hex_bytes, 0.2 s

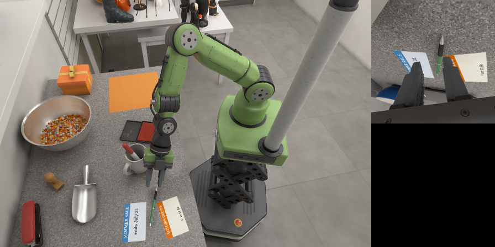R -107 770 359, -19 84 -51, 96 28 10, 30. Camera 834, 0 78 63, 100 0 0

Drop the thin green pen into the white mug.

80F8368A572F7C69B7AD7
